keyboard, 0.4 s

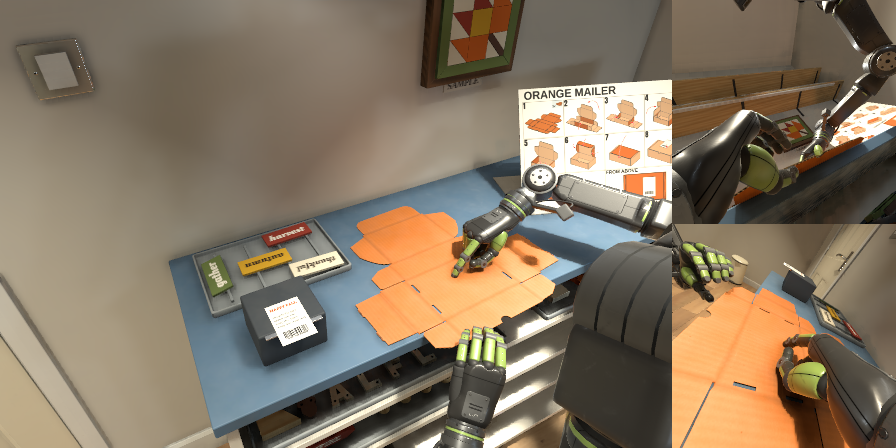R 278 629 702, -18 96 -22, -93 -24 -28, 0, tips 33 78 94, 30 112 121, 6 40 64, -10 37 59, -22 37 55. L 238 614 490, 29 7 95, -17 99 -2, 26, tips 15 -26 125, 21 -67 125, 4 -68 125, -12 -68 122, -27 -70 109. Base. Camera 620, -2 58 82, 100 4 0

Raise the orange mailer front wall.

R> index 0 -1 -1 L> f1 w1
